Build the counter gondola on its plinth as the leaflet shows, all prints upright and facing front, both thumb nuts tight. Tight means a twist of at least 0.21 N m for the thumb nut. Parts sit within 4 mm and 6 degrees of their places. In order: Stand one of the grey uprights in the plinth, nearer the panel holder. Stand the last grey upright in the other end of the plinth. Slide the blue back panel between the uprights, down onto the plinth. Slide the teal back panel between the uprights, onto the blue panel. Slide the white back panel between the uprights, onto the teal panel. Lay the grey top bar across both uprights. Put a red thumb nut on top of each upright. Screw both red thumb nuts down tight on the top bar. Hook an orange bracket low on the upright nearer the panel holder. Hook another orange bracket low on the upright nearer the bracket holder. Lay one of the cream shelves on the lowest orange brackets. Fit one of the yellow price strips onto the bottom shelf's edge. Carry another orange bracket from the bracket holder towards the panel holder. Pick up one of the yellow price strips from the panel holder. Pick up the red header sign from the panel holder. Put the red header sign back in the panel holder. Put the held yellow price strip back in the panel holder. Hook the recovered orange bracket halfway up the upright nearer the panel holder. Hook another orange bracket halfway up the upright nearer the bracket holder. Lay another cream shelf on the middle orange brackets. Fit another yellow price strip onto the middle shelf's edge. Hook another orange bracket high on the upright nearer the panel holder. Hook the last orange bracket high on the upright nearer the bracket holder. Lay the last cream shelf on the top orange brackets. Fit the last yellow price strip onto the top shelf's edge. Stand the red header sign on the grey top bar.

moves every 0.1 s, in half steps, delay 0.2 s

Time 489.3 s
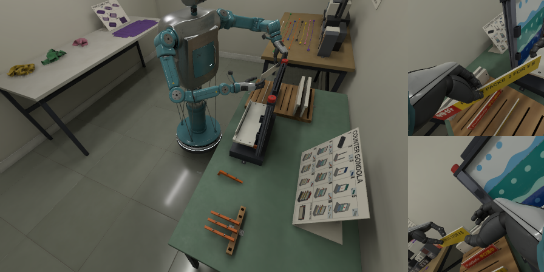C547 R575654499574500567567498426038t515520624i524573625m507573625e451661480 L610650535483597480430503571000t514460624i524445625m506444625e594621633

hold
hold
L498508506500496500500
L493518512503494503500
L487536527506488507500
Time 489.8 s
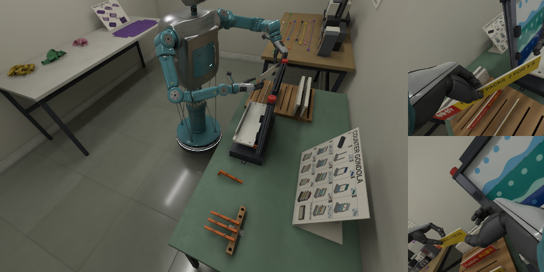C547 R574654499574500568568498426038t515520624i524573625m507573625e451660479 L610650535484597480429503570000t514460624i524445625m506444625e594621633

L481552540510484508500
L471564549511482511500
L461570552513480511500
L456572554513480511500
L454572553512480513500
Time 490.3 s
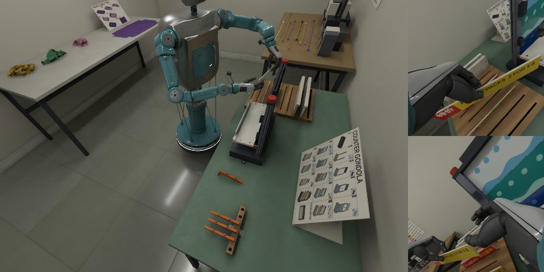C547 R574654499574500568568498426038t515520624i524573625m507573625e451660479 L603664545478596485420491559000t514460624i524445625m506444625e591622641

L455574549512480513500e490500522
L459578544514480514500
L472578534514482514500
L480578524513484516500
L491568514511488515500
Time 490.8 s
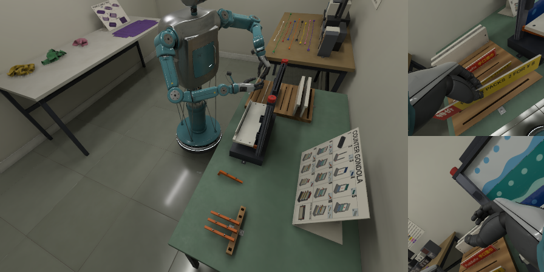C547 R574654499574500568568498426038t515520624i524573625m507573625e451661479 L592685558468594491413475542000t514460624i524445625m506444625e588624646

L499554504510494512500
L503536499507498509500
L503522499504498506500
hold
L500502500499500502500
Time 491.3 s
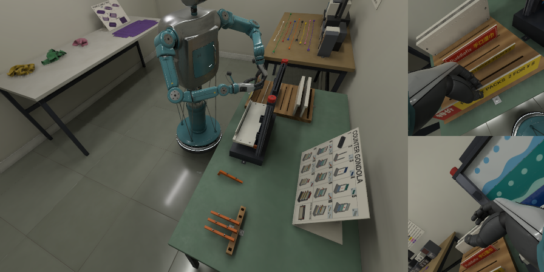C547 R574654499574500567567498426038t515520624i524573625m507573625e451661479 L591697560459591496414462534000t514460624i524445625m506444625e587630642

hold
hold
hold
L503506499
L503510497502502501500
L506512496
